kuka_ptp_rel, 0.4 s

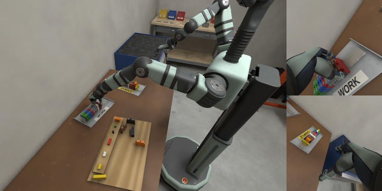R joints 150 19 54 123 55 -4 8, 460 -87 278, 0 0 -100, 100 0 0, 81, tips 13 -10 103, 18 89 104, 3 89 105, -11 90 102. L joints 108 17 -9 62 -11 -9 -3, 665 370 56, 0 -4 -100, -99 -14 1, 36, tips 13 -6 105, 13 -72 105, 6 -37 59, -8 -34 53. Torso joints 780. Base. Camera 72 726 718, 40 -62 -68, -82 -58 5

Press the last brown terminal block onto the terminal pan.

R: PTP_REL {A1 0.01, A2 -0.07, A3 0.04, A4 -0.06, A5 0.02, A6 -0.06, A7 0.02}
L: PTP_REL {A1 8.97, A2 1.43, A3 -3.71, A4 8.89, A5 -5.24, A6 -0.36, A7 -6.70}
L: GRIP(36.7)
L: SET_middle({middle_x 0.0, middle_y 0.4, middle_z 1.0})
L: SET_ring({ring_x 0.0, ring_y 0.0, ring_z 1.8})
